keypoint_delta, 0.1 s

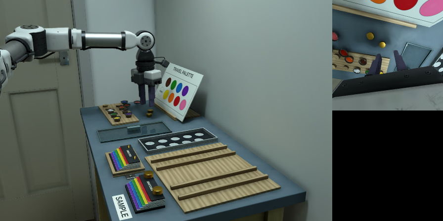R -77 341 1132, 1 100 -1, 74 -1 -68, 35. Base. Camera 407, -1 31 95, 100 2 0

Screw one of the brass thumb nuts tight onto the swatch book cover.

R503508521496500496505500507
